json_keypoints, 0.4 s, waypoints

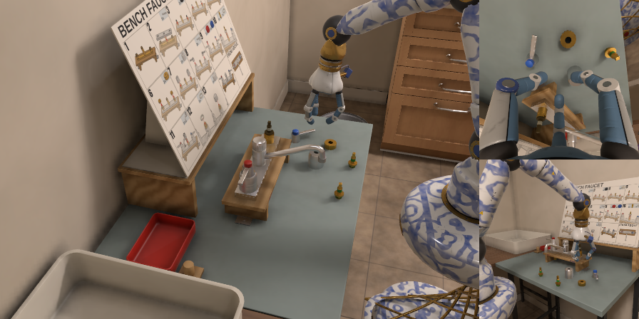R 452 -226 119, 11 8 -99, -36 93 3, 43, tips 0 -30 146, 26 15 146, -26 15 146. Base. Camera 463 954 871, 14 -78 -61, -99 -17 -2
{"arm": {"points": [439.1, -235.7, 237.9, 463.3, -255.8, 117.8, 440.7, -196.8, 120.0], "thumb": [0.0, -29.6, 146.2], "index": [25.5, 14.7, 146.2], "middle": [-25.6, 15.0, 146.3]}, "base": [0.0, 0.0, 0.000]}

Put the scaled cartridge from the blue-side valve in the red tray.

{"arm": {"points": [529.3, -184.8, 276.0, 558.4, -196.2, 155.9, 556.4, -133.6, 166.3], "thumb": [0.0, -29.8, 146.2], "index": [25.6, 14.8, 146.2], "middle": [-25.2, 14.4, 146.2]}, "base": [0.1, 0.1, 0.000]}
